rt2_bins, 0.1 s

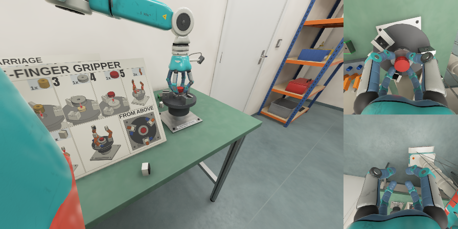R 398 -325 322, 0 0 -100, -67 75 0, 33, tips 0 -23 123, 23 0 123, 0 23 123, -23 0 123. L 489 358 145, 1 0 -100, 33 -95 0, 37, tips 0 25 123, 25 0 123, 0 -25 123, -24 0 123. Base. Head 44 33. Camera 140 62 318, 60 58 -55, 70 -72 0

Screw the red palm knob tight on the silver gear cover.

0 128 128 128 128 128 128 189 128 128 128 128 128 128 128 128 128 128 128 128 128 128 128 128 127 173 181 128 128 128 128 128 128 128 128 128 128 128 128 128 128 128 128 128
